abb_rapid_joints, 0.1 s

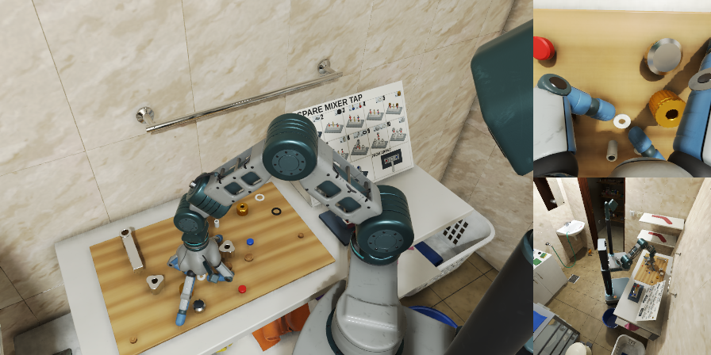R joints 75 -97 42 100 0 38 9, 481 -11 -6, 1 0 -100, 98 22 1, 31, tips 0 -25 127, 132 0 130, 0 25 127, -131 0 131. Torso joints 595. Base. Camera 55 463 916, 34 -66 -67, -88 -47 2
MoveAbsJ [74.8,-96.6,41.7,100.4,0.3,37.5,9.0], vmax, fine, tool0;
g_MoveTo 30.6;
Set_thumb [0.0,-24.6,126.9];
Set_index [131.5,0.0,130.2];
Set_middle [0.0,25.0,127.2];
Set_ring [-130.9,0.0,130.9];
Set_torso [595.4];
Set_base [0.0,0.0,0.0];

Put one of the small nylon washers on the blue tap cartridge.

MoveAbsJ [74.6,-96.3,43.0,100.2,0.3,36.9,9.0], vmax, fine, tool0;
g_MoveTo 22.3;
Set_thumb [0.0,-20.6,126.9];
Set_index [123.0,0.0,138.7];
Set_middle [0.0,20.0,127.2];
Set_ring [-123.9,0.0,137.9];
Set_base [0.3,0.0,0.0];
